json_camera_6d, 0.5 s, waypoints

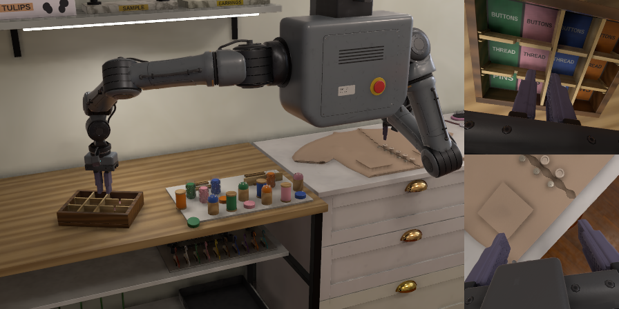R 619 -66 2056, 17 66 73, 95 8 -29, 94. L -415 112 1813, 2 94 35, -99 -3 13, 18. Camera 812, -2 -94 -35
{"right": {"position": [0.619, -0.066, 2.056], "rotation": [0.252, -0.744, 0.619, 0.953, 0.081, -0.291], "gripper": 0.094}, "left": {"position": [-0.415, 0.112, 1.813], "rotation": [-0.128, 0.351, -0.928, -0.992, -0.027, 0.126], "gripper": 0.018}}

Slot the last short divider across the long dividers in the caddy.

{"right": {"position": [0.619, -0.066, 2.056], "rotation": [0.253, -0.744, 0.619, 0.953, 0.081, -0.292], "gripper": 0.094}, "left": {"position": [-0.304, 0.082, 1.849], "rotation": [-0.292, 0.338, -0.895, -0.956, -0.081, 0.282], "gripper": 0.026}}
